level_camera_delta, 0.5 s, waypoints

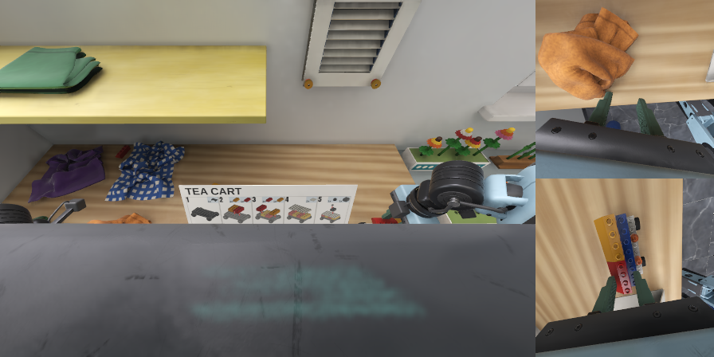R 346 492 170, -1 100 0, 0 0 -100, 31. L -438 500 85, 0 100 0, 95 0 -30, 43. Base. Head 0 57. Camera 625, 0 84 55, 100 0 0

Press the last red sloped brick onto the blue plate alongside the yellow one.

R516487596 L474509628531497491500 E500499
